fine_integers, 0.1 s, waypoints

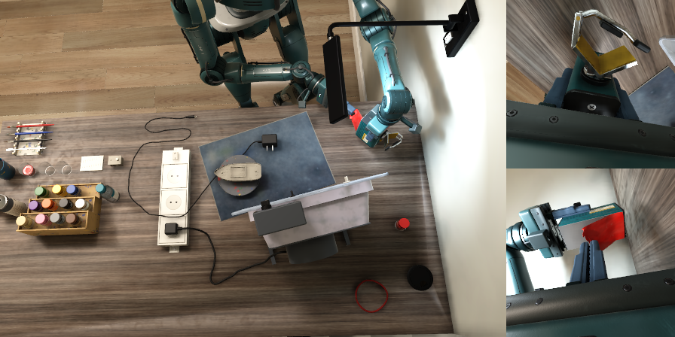R 473 95 861, 94 33 -2, -1 -1 -100, 2. L 576 125 863, -5 -2 -100, 30 -96 1, 50. Base. Camera 898 -369 2039, -32 8 -94, 45 89 -7
47325,9538,86086,-13663,9632,-9579,165,57592,12539,86328,30904,4662,-872,4986,0,0,0

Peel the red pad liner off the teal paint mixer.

47383,9504,86210,-13658,9635,-9588,472,57483,12504,86439,30907,4581,-828,3987,21,18,11
